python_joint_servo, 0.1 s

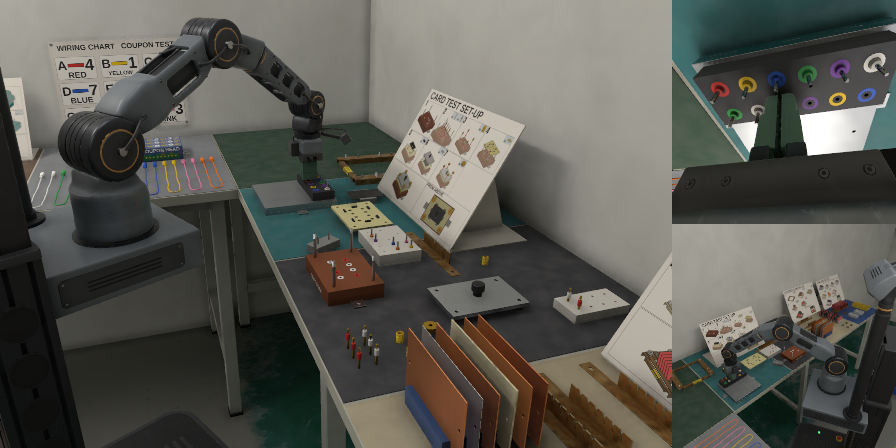R joints -9 54 72 0 53 35, 620 88 60, 0 0 -100, -44 -90 0, 2. Torso joints 523. Base. Camera -333 -1030 557, 63 67 -40, 73 -69 -1
arm.servo_j([-0.154, 0.949, 1.263, 0.004, 0.928, 0.606])
arm.gripper.move(0.002)
torso.move(0.523)
base.move(0.000, 0.000, 0.000)

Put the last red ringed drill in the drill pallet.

arm.servo_j([-0.156, 0.950, 1.260, 0.000, 0.937, 0.611])
arm.gripper.move(0.014)
